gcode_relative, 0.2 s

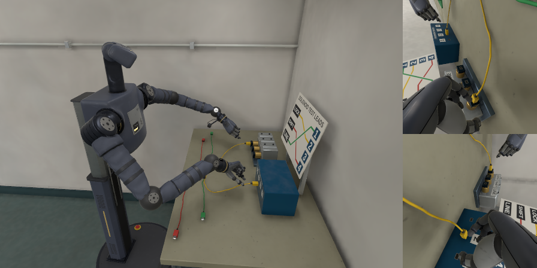R 642 -4 91, 75 -16 -65, 14 99 -8, 20, tips 15 23 124, 15 71 125, 7 44 73, -10 40 64, -22 39 59. L 608 486 90, 72 29 -63, -29 95 10, 20, tips 15 -22 124, 15 -72 125, 7 -43 73, -10 -41 63, -22 -39 59. Base. Camera 593 -986 856, -14 88 -46, 99 16 0

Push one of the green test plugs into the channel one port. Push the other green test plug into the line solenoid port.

T1 G91 G1 X-19.0 Y-15.2 Z3.0 A0.3 B-0.3 C-6.8 S20.2
T1 M100 (ring) 0.0 0.0 0.9
T2 G91 G1 X-21.2 Y13.0 Z3.3 A0.2 B-0.5 C6.7 S19.9
T2 M100 (ring) 0.0 0.1 1.4
